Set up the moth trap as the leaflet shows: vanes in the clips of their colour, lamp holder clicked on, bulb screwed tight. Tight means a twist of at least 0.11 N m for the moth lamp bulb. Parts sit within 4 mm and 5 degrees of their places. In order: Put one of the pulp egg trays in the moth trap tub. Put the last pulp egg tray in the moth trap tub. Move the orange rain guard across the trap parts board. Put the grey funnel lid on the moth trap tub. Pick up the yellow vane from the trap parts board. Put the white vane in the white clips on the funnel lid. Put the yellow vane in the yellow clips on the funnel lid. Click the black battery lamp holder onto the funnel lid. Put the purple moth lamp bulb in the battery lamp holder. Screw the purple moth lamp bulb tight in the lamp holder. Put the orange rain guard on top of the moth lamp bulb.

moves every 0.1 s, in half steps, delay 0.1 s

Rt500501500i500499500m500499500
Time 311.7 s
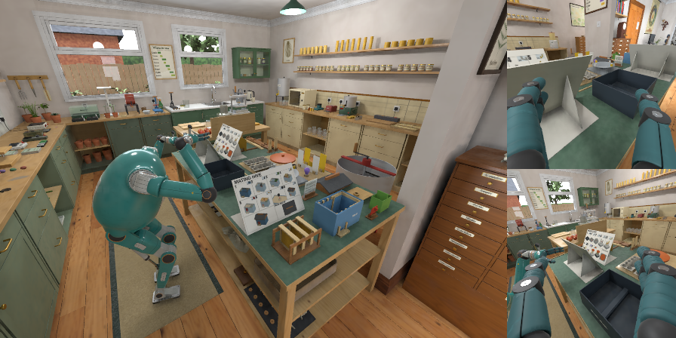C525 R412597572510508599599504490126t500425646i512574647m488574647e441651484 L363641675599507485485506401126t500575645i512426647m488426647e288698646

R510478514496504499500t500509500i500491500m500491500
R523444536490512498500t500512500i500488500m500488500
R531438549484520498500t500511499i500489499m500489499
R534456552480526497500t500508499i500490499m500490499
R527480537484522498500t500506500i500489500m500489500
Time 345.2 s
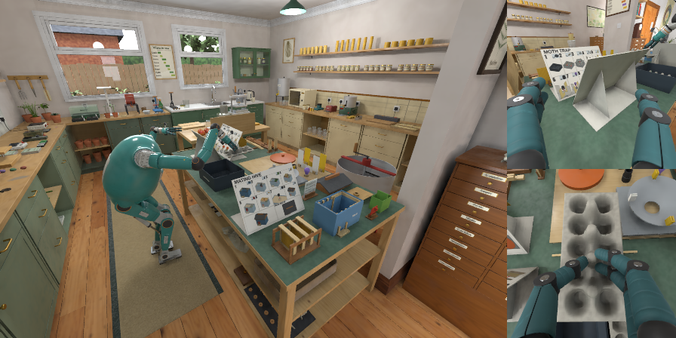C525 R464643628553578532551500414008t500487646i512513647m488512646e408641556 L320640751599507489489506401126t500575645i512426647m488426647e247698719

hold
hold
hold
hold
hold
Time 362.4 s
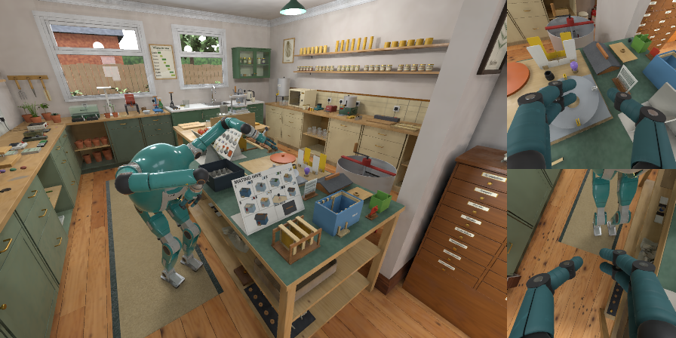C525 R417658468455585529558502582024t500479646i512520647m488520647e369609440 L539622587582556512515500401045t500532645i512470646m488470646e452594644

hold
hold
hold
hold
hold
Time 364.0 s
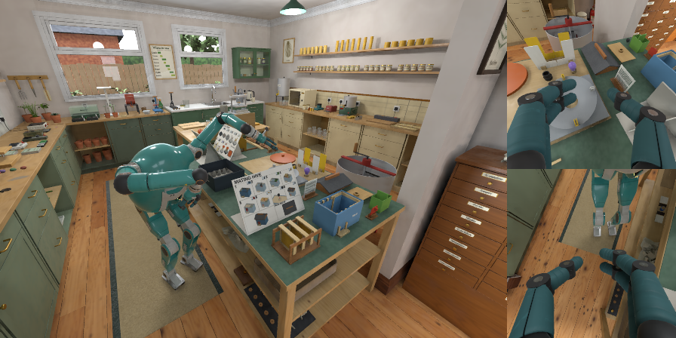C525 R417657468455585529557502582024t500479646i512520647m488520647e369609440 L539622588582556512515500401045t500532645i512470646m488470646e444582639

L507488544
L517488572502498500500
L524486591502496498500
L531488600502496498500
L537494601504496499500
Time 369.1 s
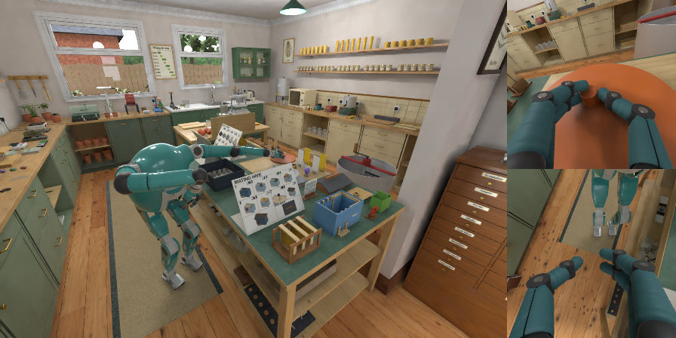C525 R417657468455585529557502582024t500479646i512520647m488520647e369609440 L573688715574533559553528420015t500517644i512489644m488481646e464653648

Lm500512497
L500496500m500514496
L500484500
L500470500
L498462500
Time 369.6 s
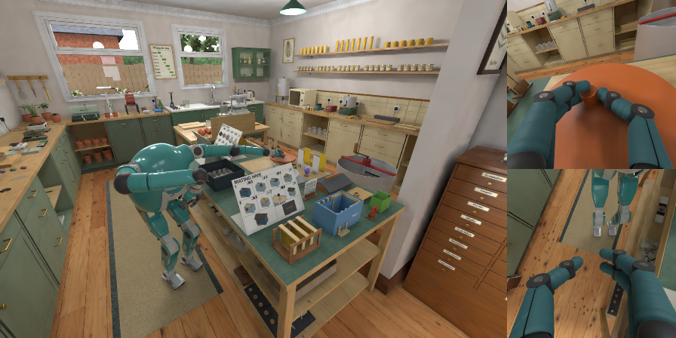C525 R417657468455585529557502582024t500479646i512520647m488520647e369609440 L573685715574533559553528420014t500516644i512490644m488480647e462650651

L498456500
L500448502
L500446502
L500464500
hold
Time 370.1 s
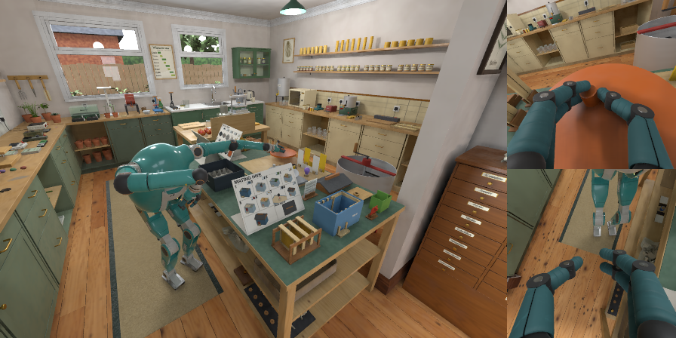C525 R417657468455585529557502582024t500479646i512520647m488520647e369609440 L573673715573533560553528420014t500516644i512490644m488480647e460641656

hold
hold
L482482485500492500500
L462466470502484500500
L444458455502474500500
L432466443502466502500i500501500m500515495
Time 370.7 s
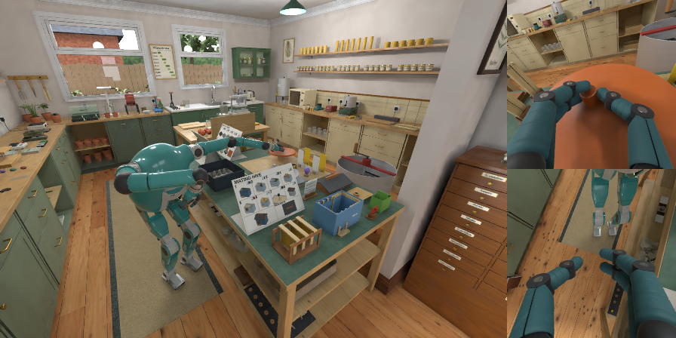C525 R417657468455585529557502582024t500479646i512520647m488520647e369609440 L567668711569532565559528424013t500516644i512491643m488480647e455629662

L427484436502462502500
L425508436502460502500
L423526435502462500500
L421536437502466500500
L421540437502470502500
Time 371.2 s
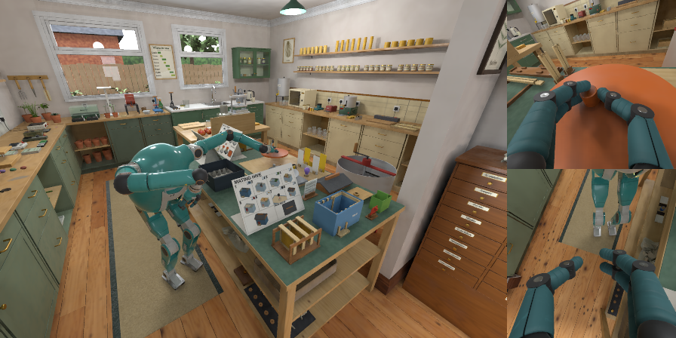C525 R417657468455585529557502582024t500479646i512520647m488520647e369609440 L547669694543531585580530448013t500516644i512491644m488481647e454624661

L419540437502472502500
L416538438502474500500
L416534440500478500500
L431526451500484502500
L447516465502488502500e505508497
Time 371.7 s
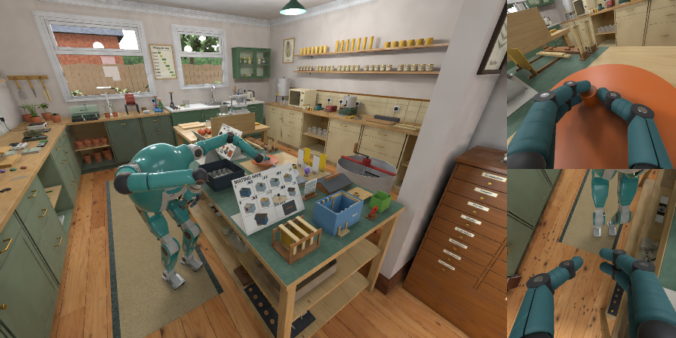C525 R417657468455585529557502582024t500479646i512520647m488520647e369609440 L524679678524530592589530467013t500516644i512491644m488481647e455628661

L469510481500492500500e505506497
L489502492500496500500e502502498
hold
hold
L502514498
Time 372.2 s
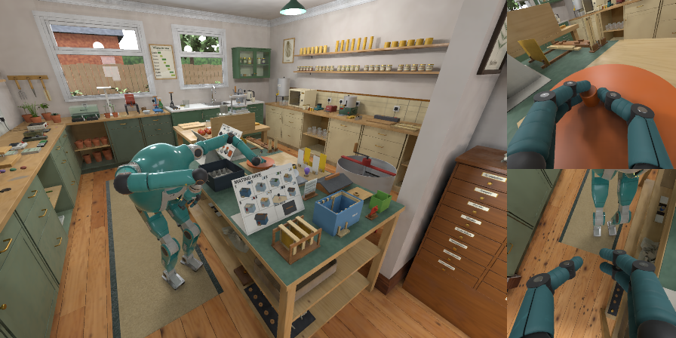C525 R417658468455585529557502582024t500479646i512520647m488520647e369609440 L519680674519530594591531471013t500516644i512491644m488481647e455629661

L503528496
L502528498t500491498m500516494
L500522500
L500520500
L500518500t500489496i500502500
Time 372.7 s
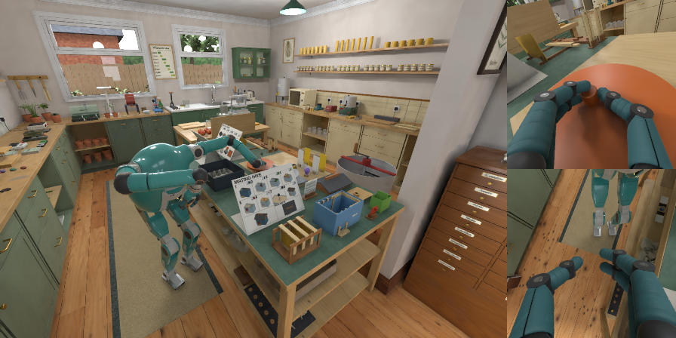C525 R417657468455585529557502582024t500479646i512520647m488520647e369609440 L519686674519530594591531472014t500517645i512491644m488481647e456635661

L500510500
L500504500500500500500
hold
hold
L500500500500500500500
hold
hold
hold
Lt500490496i500503499
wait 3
Lt500493497i500502499m500511496
Lt500498499i500501500m500503499
Lt500501500i500499500m500499500
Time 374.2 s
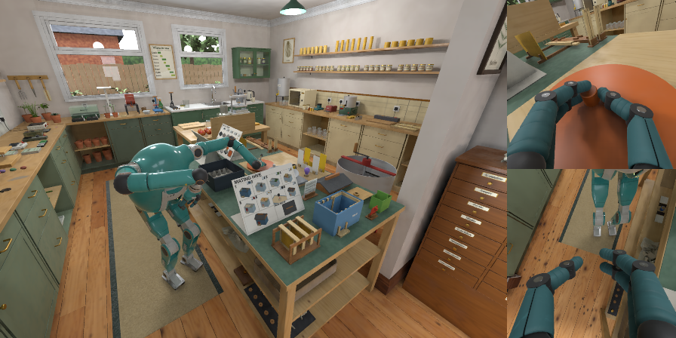C525 R417657468455585529557502582024t500479646i512520647m488520647e369609440 L519688674519529594591531472015t500518645i512491644m488479647e456636661

Lt500502500i500497500m500498500
Lt500503500i500496500m500497500
Lt500504500i500494501m500496500
Lt500505500i500490502m500496500
Li500491502m500499500
Li500493501m500501499
Li500496501
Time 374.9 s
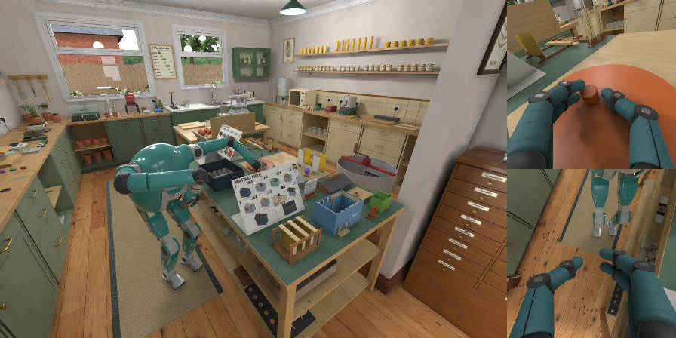C525 R417657468455585529557502582024t500479646i512520647m488520647e369609440 L519688674519529594591531472029t500524645i512481646m488475647e456636661

L500496500t500505500i500493501m500497500
L500482500t500508500i500491500m500493500
L500464498i500492500
R503496505500502500500 L505446493498502500500
R507490509500508500500t500496500i500505500m500505500 L515436484498504500500t500501500
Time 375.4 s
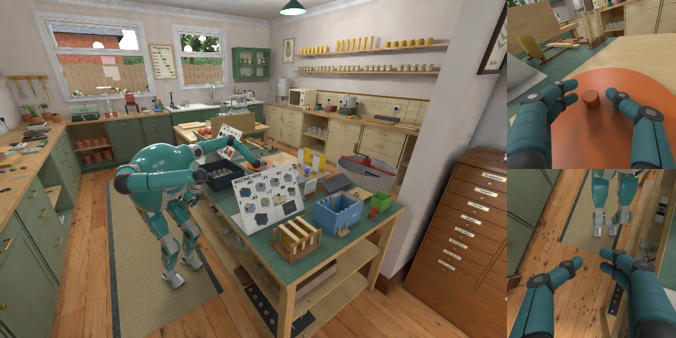C525 R417657468455585529558502582024t500479646i512520647m488520647e369609441 L519682674519529594591531472043t500531645i512471646m488471647e456630661

R515476521498518500500t500490500i500511500m500511500 L534434465496510497500
R524468530498528498500 L549436445495514495500
R529464535498534498500 L551438433495516493500
R529464535498536500500 L548438428493518493500
R530462539498536500500 L542440426493520493500e518498478
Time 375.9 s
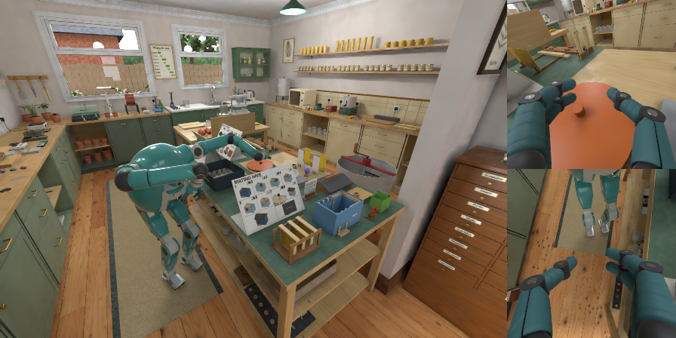C525 R423650475464586537575503567044t500469646i512530647m488530647e370605443 L530665660531533589588526460045t500532645i512470646m488470647e459630657

R532464541498538498500 L536442423493520491500e518490474
R532468539496538497500e502474512 L529446417495520491500e519488471
R532470539498538500500e502474514 L523450417495522493500e518490473
R532468539498538498500 L517450418493522493500e516488474
R532474539498538498500 L511456417493520493500e516490472
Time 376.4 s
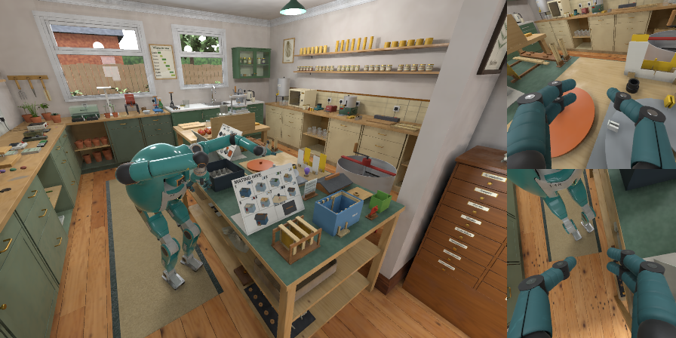C525 R432641486479587544593504536045t500469646i512531647m488531647e371599446 L539650638550535579580517442045t500532645i512470646m488470647e464627650

R532472541498536498500 L505456414493520493500e517486470
R532476541498536500500 L502460411493520493500e515482470
R532476541496538499500 L497462413493520493500e515482470
R532478539496538497500 L493464412493520493500e515484468
R532476541498538498500 L492464412493520493500e513476466
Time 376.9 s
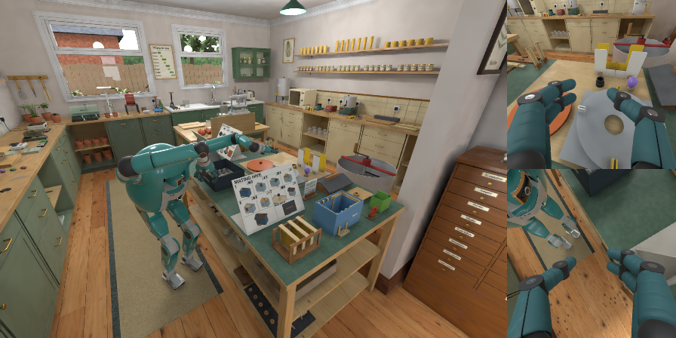C525 R441634497496589545600504502045t500469646i512531647m488531647e372592451 L540638614566536566569507428045t500532645i512470646m488470647e469623641

R530480539498536498500 L489468413493520493500e511470465
R526484530498528500500e508492513 L491474430493516495500e509478471
R517488523498520500500e509504505 L491482452494510497500e507490479
R510496512 L496492475
L499498492500502498500
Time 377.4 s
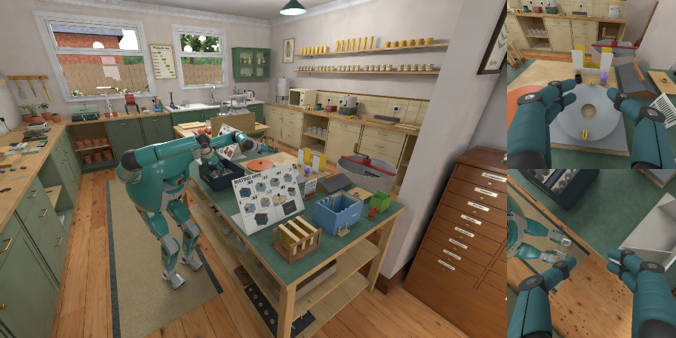C525 R448630506509590542597502476045t500469646i512531647m488531647e374590454 L537632595576536554558500419045t500532645i512470646m488470647e471618634

hold
hold
B500500501
B501499506
R500500500500502500500 B503497514
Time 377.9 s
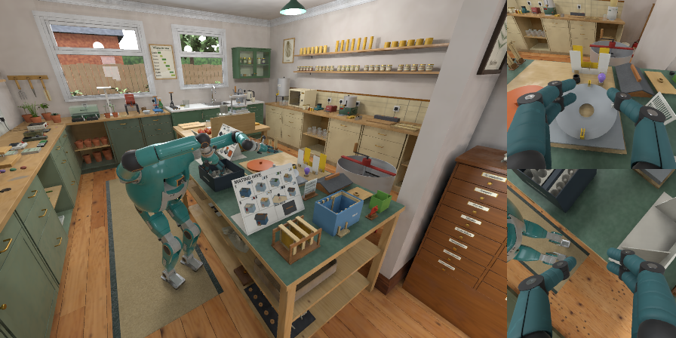C525 R448630506509590542597502476045t500469646i512531647m488531647e374590454 L537631595576536554558500418045t500532645i512470646m488470647e471618635

B504494524
B506492534
B508490543
B509489552
B511488558
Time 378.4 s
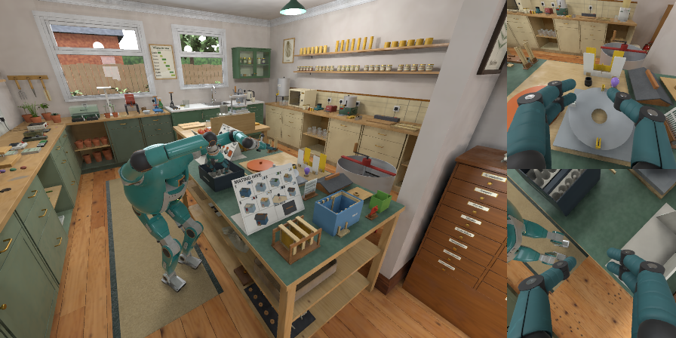C525 R456630514504590543599502487045t500469646i512531647m488531647e391590454 L533631613569536563567500426045t500532645i512470646m488470647e461618646

B512486565
B513485570
B514484575
B514483577
B515483580
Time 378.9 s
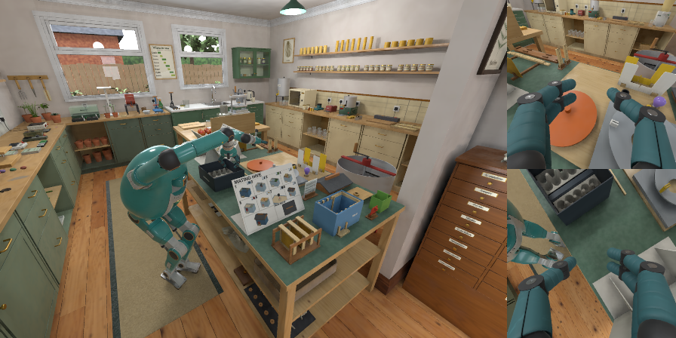C525 R468630534492590543599502513045t500469646i512531647m488531647e422590459 L517631650551536579584500446045t500532645i512470646m488470647e438618663

B515483580
R500500500 B515483581
B515484578
B514484575
B513485571
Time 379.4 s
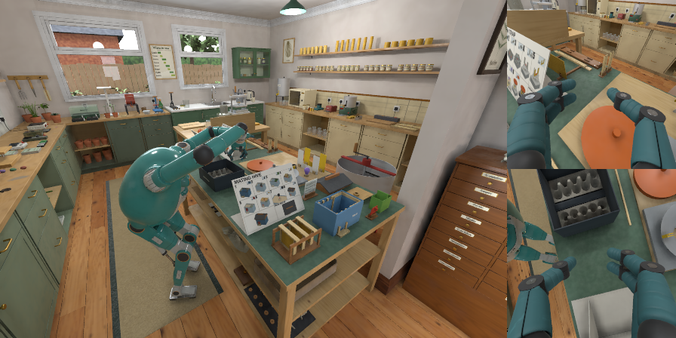C525 R475630560480590538591502542045t500469646i512531647m488531647e453590475 L487631686525536590596500473045t500532645i512470646m488470647e408618675

B512486566
B511487559
B510488552
B508490545
B506493536
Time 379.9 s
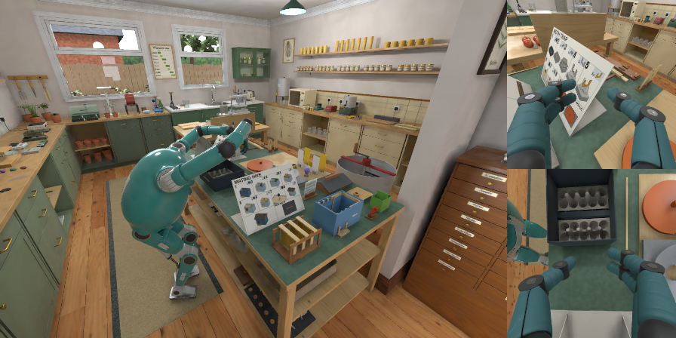C525 R475630581472590533579502562045t500469646i512531647m488531647e472590492 L459631706504536593600500496045t500532645i512470646m488470647e385618677

B504495526
B503496517
B501498508
hold
hold
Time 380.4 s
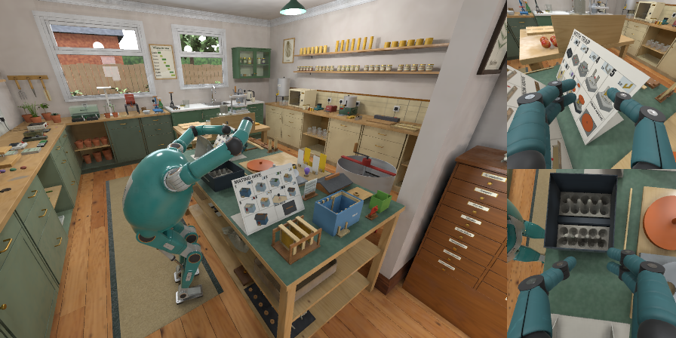C525 R474630587470590531574502567045t500469646i512531647m488531647e477590497 L448631711497536593600500504045t500532645i512470646m488470647e379618677

hold
hold
hold
R523492508502510500500 L521478493498504500500e515486494
R548482518504520499500 L543456486498506502500e532470487
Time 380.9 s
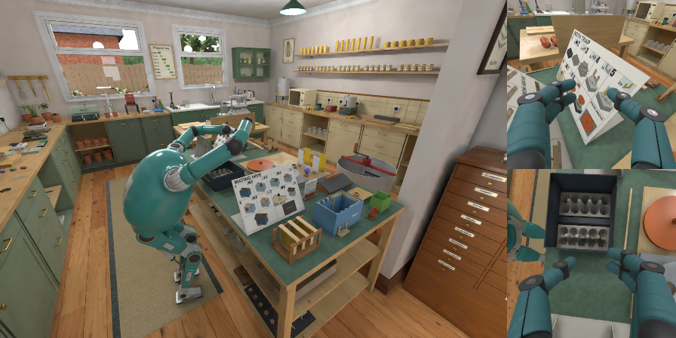C525 R475630587470590531575502566045t500469646i512531647m488531647e476590497 L449631711497536593600500503045t500532645i512470646m488470647e380617676

R567476523504528499500 L562438479495510503500e546456479
R577474524506532499500 L573432473495512503500e551448472
R579472523508536499500 L578430468495514503500e554442464
R576478518507538497500 L579434464495516503500e555446460
R575480514507540497500 L577440461493518503500
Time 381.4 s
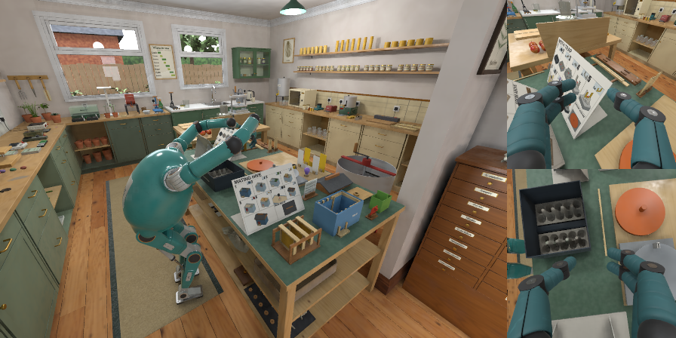C525 R494624594481588543591499542045t500469646i512531647m488531647e475589502 L467614703506540592600503493045t500532645i512470646m488470647e395604667

R571484509509538497500 L573450459493518503500
R568492505509538497500 L572460457493518503500
R564494502507538497500 L570468452493518503500
R561498497506538499500 L571476450493520503500
R559504495508538499500e499494492 L567484448493522503500
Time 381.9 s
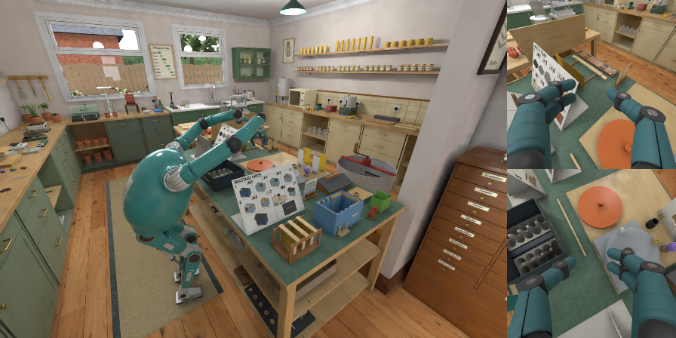C525 R513621596501586551600495507045t500469646i512531647m488531647e475590503 L488603691519546587597505476045t500532645i512470646m488470647e409598657

R558512491509540497500 L565496445491522505500
R554516490507540497500 L566506443491522505500
R555524486506538499500 L564520441491522505500
R555528486508538499500 L562530441491524505500
R555536484506538499500 L562542437491526505500
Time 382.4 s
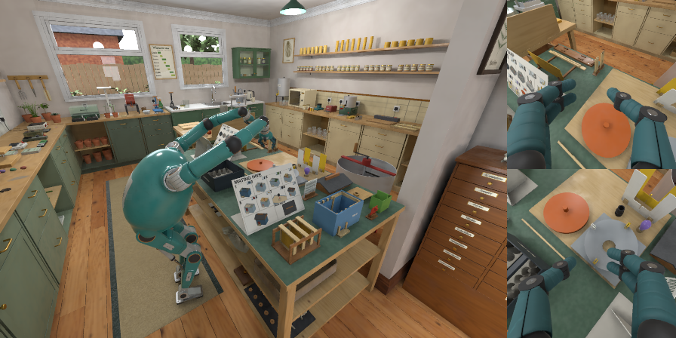C525 R530625593521582553595494470045t500469646i512531647m488531647e476589500 L506604675533554577590507456045t500532645i512470646m488470647e419598647

R553540484507538497500 L559552436491526505500
R553548486507536497500 L557562436491526505500
R552550488506534499500e501508506 L554570440489526504500
R550554490506532499500e502508514 L552576441489526506500
R548554491506530499500 L547582447491524507500
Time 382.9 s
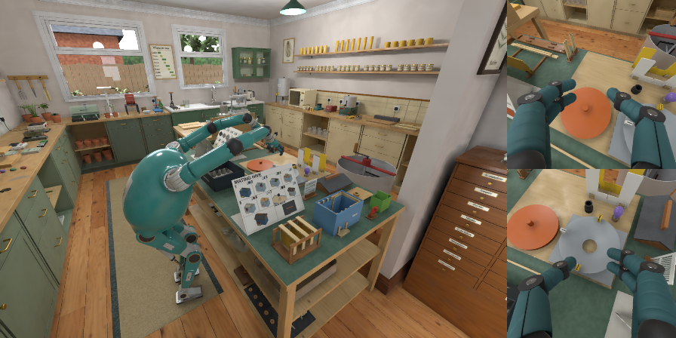C525 R545638589540579547580496439045t500469646i512531647m488531647e477592501 L522621658547563562576506435045t500532645i512470646m488470647e426606643

R548556491504528499500 L543584448491522505500
R550560494504526499500 L540590450489522504500
R549560498504526499500 L540592452491522505500
R549560499504524499500 L539592456491522505500
R548558501504522499500 L537592457491522503500
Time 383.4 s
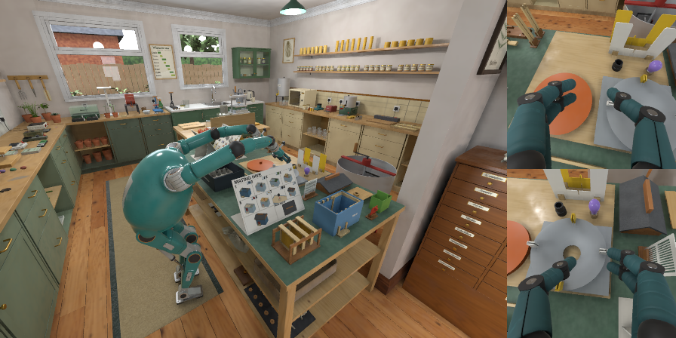C525 R558654587552577538561498421045t500469646i512531647m488531647e480601508 L533645643555570545561504421045t500532645i512470646m488470647e432617640

R546558501504520499500 L532592461491520503500
R538548502504516499500 L525578469493516503500
R528534502502512498500 L518554478495512503500
R514516502 L510528487
hold
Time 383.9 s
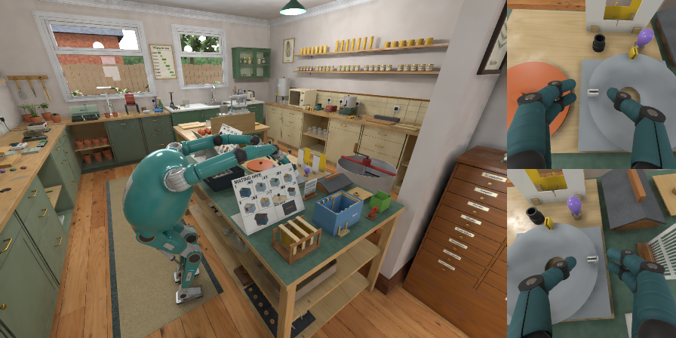C525 R568666587557575533549500413045t500469646i512531647m488531647e481612516 L540665634558574533548500412045t500532645i512469646m488470647e435626637

R500500500
hold
R500504500t500504500i500495500m500495500 L500504502t500496500i500504500m500504500
R504522503t500505499i500496499m500496499 L504520503t500497500i500502500m500502500
R505540505500502500500t500503500i500496500m500496500e502522514 L507536505500500498500t500492498i500506499m500506499
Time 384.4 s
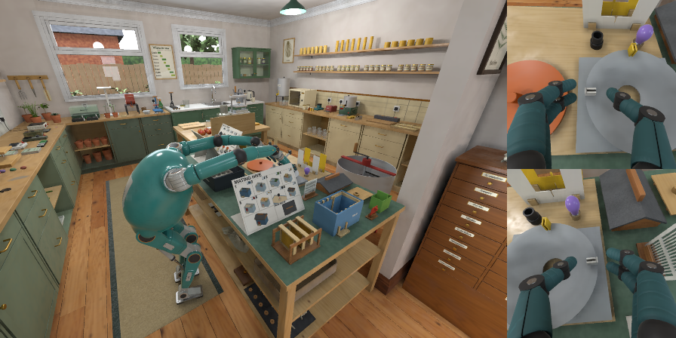C525 R568668587558575533549500413039t500472646i512528647m488528647e481613517 L541667635559574533548500412040t500529645i512472646m488472647e435627637

R507542505t500505499i500496499m500496499e499524518 L509542505t500498500i500501500m500501500
R507534505t500501500i500499500m500499500 L507534505t500494499i500505499m500505499
R506528503t500499500 L506526503t500501501i500499501m500499501
R503524505 L504524503t500502501i500500501m500500501
R506524503t500499500 L504524503
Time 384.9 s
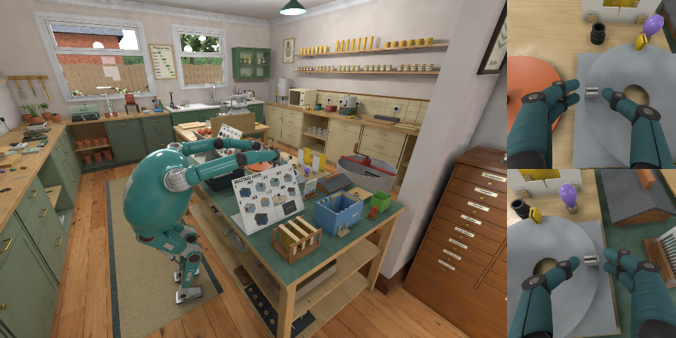C525 R570677588558575532548500412035t500473645i512525646m488525646e481619520 L542676636559574533548500412035t500526645i512474647m488474647e436632636

R506522503 L504522503
R502514502 L504514503
R500504502
hold
Rt500504500i500496500m500496500 Lt500495500i500505500m500505500
Rt500511500i500489500m500489500 Lt500491500i500508500m500508500
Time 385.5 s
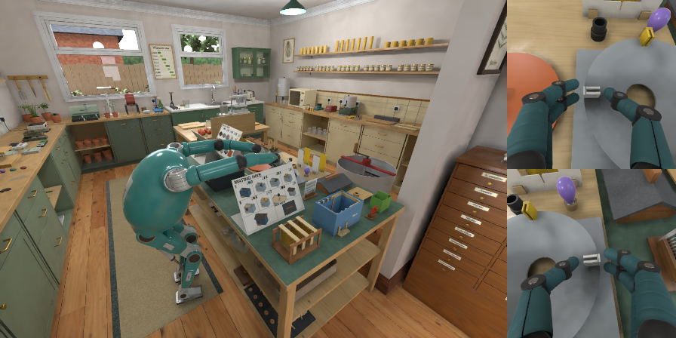C525 R571680589558575532548500412035t500473645i512525646m488525646e481622522 L543679636559574533548500412035t500527646i512474647m488474647e436634636

Rt500504499i500497499m500497499 Lt500495499i500504499m500504499
Rt500502500i500498500m500498500 Lt500497500i500503500m500504500
Rt500501500i500499500m500499500 Lt500495500i500505500m500506500
Rt500507498i500494499m500494499 Lm500505500
Rt500512496i500490497m500490497 Lt500498499i500501499m500502499
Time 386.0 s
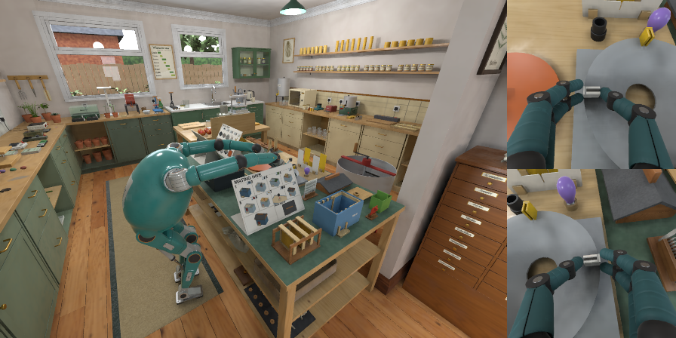C525 R571681589558575532548500412022t500480645i512519646m488519646e481622522 L543679636559574533548500412020t500519646i512482647m488482647e436634636

Rt500514495i500489496m500489496 Lt500493497i500504498m500506498
Ri500489496m500492497 L500500500t500488494i500508496m500510496
Rt500513495i500488496m500493498 Lt500485494i500510497m500511496
Li500510497m500512496
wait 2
R502486498 L500486500
R502472498 L500472500
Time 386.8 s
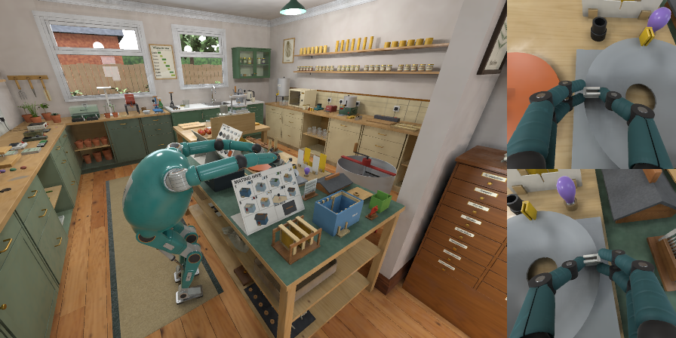C525 R571681589558575532548500412016t500483644i512518646m488515645e481622522 L543679636559574533548500412017t500518645i512484646m488483646e436633636

R500454500 L498454500
R496444497 L496444499
R494434497 L494432499
R486426496 L488426498
R465424492500504500500e487418470 L472424498498504500500
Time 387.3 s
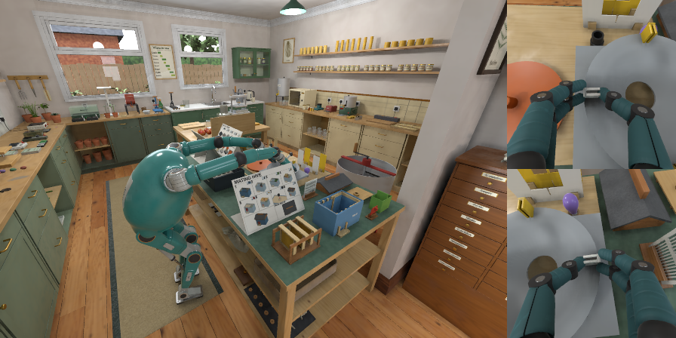C525 R570667589558575532548500412016t500483644i512517646m488514645e481613519 L542665636559574532548500412016t500518645i512485646m488483647e435625636

R441424491500508500500 L454424499500508500500
R428422495500510502500 L446422506500510500500
R431424499500510502500e478432472 L451422513500512500500
R448438506500510500500e484460483 L465436517500510500500
R467454507500508500500 L477452515500508500500
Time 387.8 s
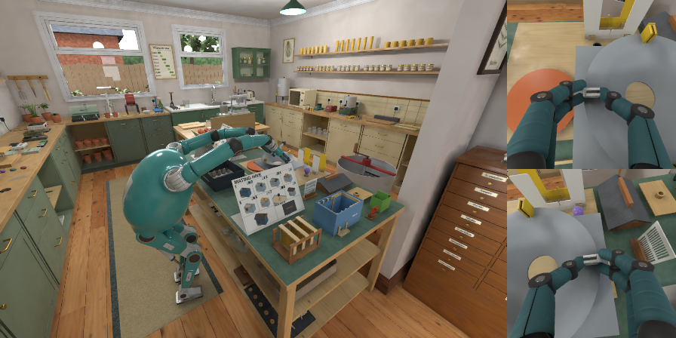C525 R556648588560575528542500409016t500483644i512517646m488514645e475594512 L532646637562574528542500409016t500517645i512485646m488483647e427617646

R483476505 L490476511
R493492503 L497490506
hold
R500498498
R498498498500500500500 B499500500
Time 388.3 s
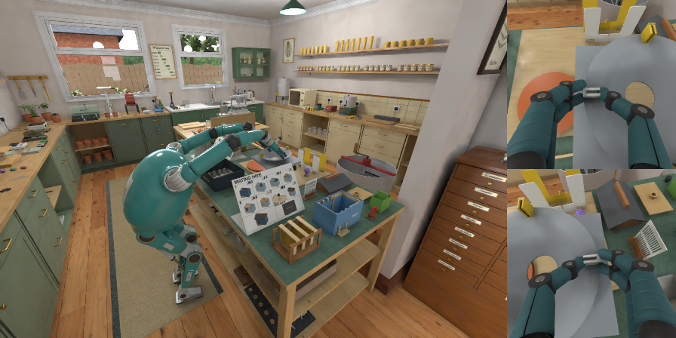C525 R552642589561575525538500408016t500483645i512517646m488514645e474590512 L529640639562574526538500408016t500517645i512485646m488483647e425615649

Rm500495499 B494499501
B485496504
R496496497 B473493507
L492494497500500500500 B462490509
B453487511
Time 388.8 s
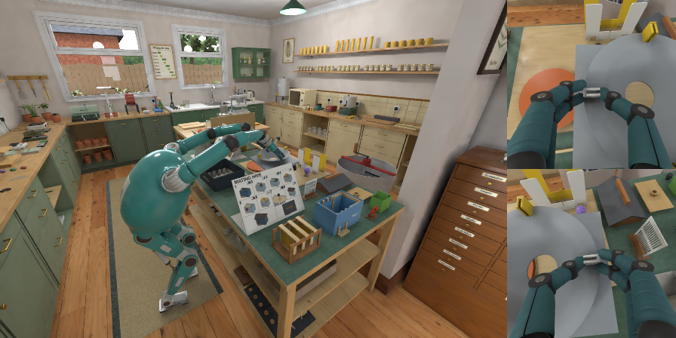C525 R545642587561575526539500408016t500483645i512517646m488514646e465590508 L522641637562574527539500408016t500517645i512485646m488483647e414615644

B446485514
R498498498500500500500 B441484515
Lt500486494i500507498m500513495 B438483516
B437482516
B438483516
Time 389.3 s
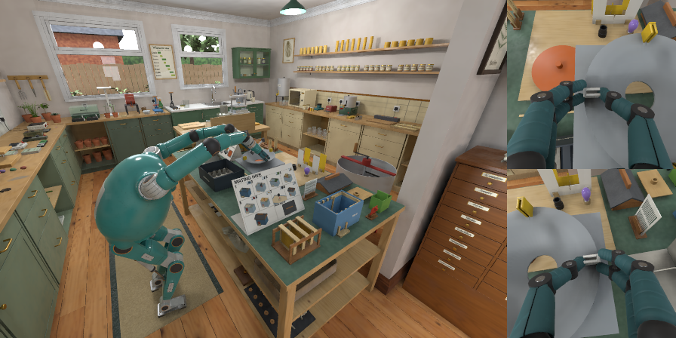C525 R515641576560575529544500410016t500483645i512517646m488514646e440590493 L490640625560574530544500410016t500517645i512485646m488483647e381615626

L500498498 B442484514
B447485513
B454487512
B462490510
B472493507
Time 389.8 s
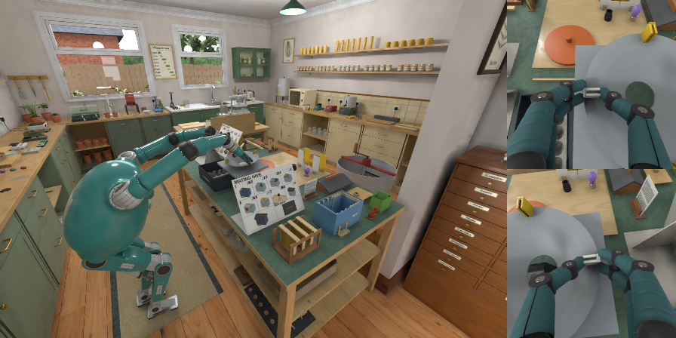C525 R489641565558575532549500413016t500483645i512517646m488514646e420590479 L461640612559574533549500413016t500517645i512485646m488483647e354615609

B483496504
hold
hold
hold
hold
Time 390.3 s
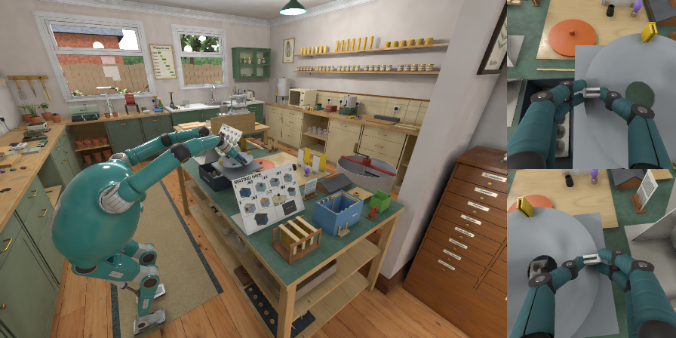C525 R484642563558575533550500413016t500483645i512517646m488514646e417590477 L456640610558574534550500413016t500517645i512485646m488483647e350615606

hold
hold
hold
R497500504 L495500503
R479500517 L477500517
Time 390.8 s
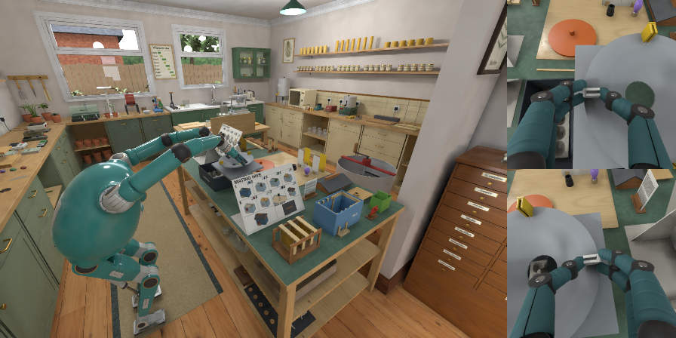C525 R484642563558575533550500413016t500483645i512517646m488514646e417590477 L455640610558574534550500413016t500517645i512485646m488483647e350615606

R456500534498500502500 L454500533498498502500
R432500544497498504500 L432500544497498504500
R418500548497498504500 L418504548495498505500
R413504549497498504500e466486539 L412506547
R417510552497498504500e463492545 L413510549495498503500
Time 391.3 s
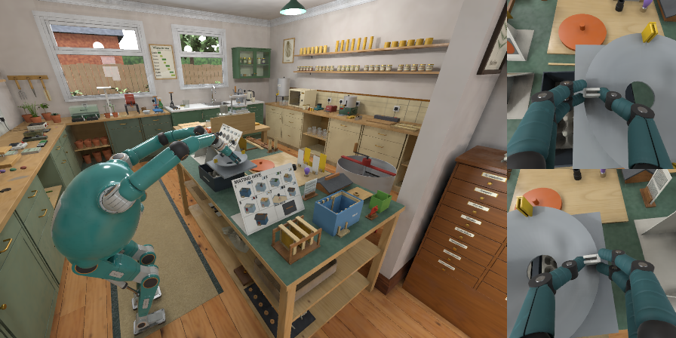C525 R469642573556577532550499413016t500483644i512517646m488514646e410588485 L440641620556576533551500414016t500517645i512485646m488483647e334615618

R428520562495498505500e467516556 L424520559495498505500
R441526568e470532564 L439530565
R460530561497498504500e473538558 L460530559497500504500
R479524545 L477522545
R492510523 L490510523498498502500
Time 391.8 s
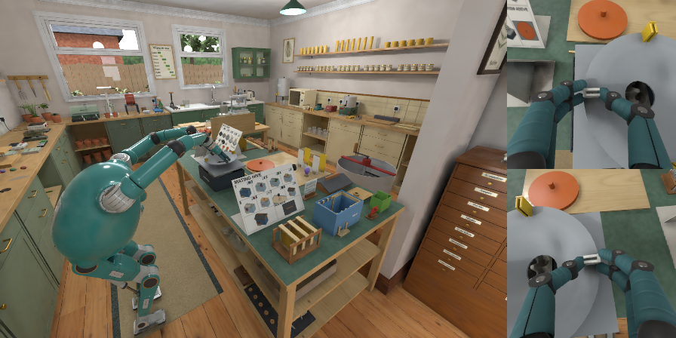C525 R453648589553580530551498414016t500483644i512518646m488514646e402596500 L423648635553579531552499414016t500517645i512485646m488483647e319618624

hold
hold
L500498500
hold
hold
hold
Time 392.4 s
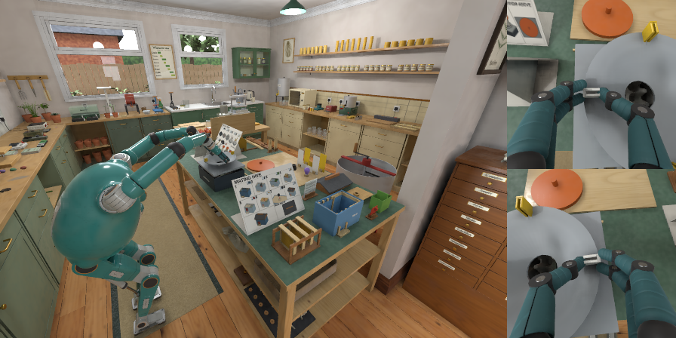C525 R453649591553580530551498414016t500483644i512518646m488514646e402596501 L423648637553579531552499415016t500517645i512485646m488483647e319618624

R502498500
hold
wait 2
R498512498500500502500 L500512500500500502500
R498526498497500504500 L500526500498502502500
R500530498 L500532500498502502500
